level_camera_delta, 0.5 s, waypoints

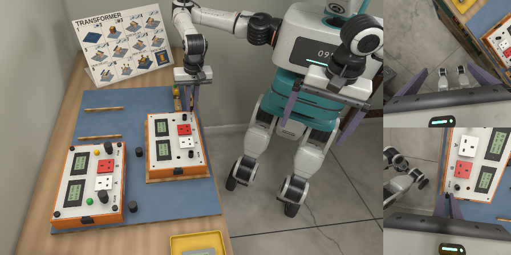R 24 664 757, 0 100 0, -99 0 -15, 13. L 327 477 464, 0 100 0, -90 0 45, 128. Base. Camera 771, 3 72 70, 100 -4 0

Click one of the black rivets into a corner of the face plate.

R500508499499500500494 L500500500 B500500500
